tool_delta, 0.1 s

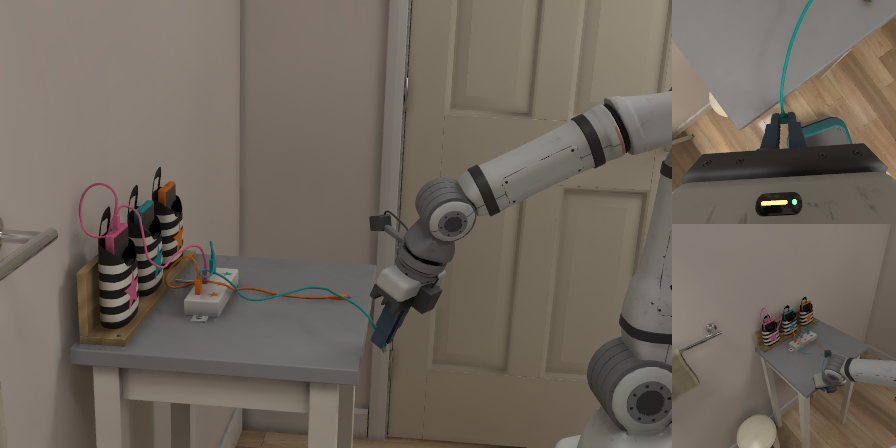R 88 535 1237, -32 93 20, 60 4 80, 11. Base. Camera 1409, 1 28 96, 100 -3 0

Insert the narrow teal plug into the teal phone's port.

R538496469503505496489 B500500500
